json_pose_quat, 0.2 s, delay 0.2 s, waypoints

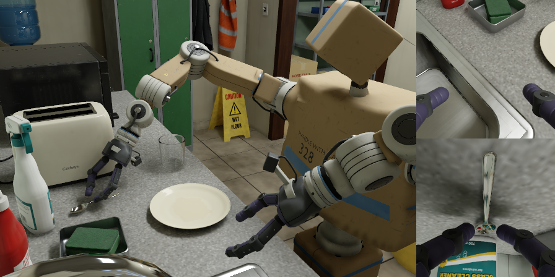R 625 -246 32, 64 25 -73, -36 93 0, 21, tips 0 -19 146, 0 19 147. L 448 162 141, 57 -49 -66, -64 -77 1, 76, tips 0 46 146, 0 -46 146. Camera 719 584 531, -41 -82 -40, -90 44 1
{"right": {"position": [0.625, -0.246, 0.032], "rotation": [0.361, -0.172, 0.914, 0.066], "gripper": 0.021, "thumb": [0.000, -0.019, 0.146], "index": [0.000, 0.019, 0.147]}, "left": {"position": [0.448, 0.162, 0.141], "rotation": [0.144, 0.856, -0.310, 0.387], "gripper": 0.076, "thumb": [0.000, 0.046, 0.146], "index": [0.000, -0.046, 0.146]}}

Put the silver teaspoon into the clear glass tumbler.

{"right": {"position": [0.625, -0.246, 0.023], "rotation": [0.358, -0.172, 0.915, 0.066]}, "left": {"rotation": [0.142, 0.855, -0.313, 0.389]}}
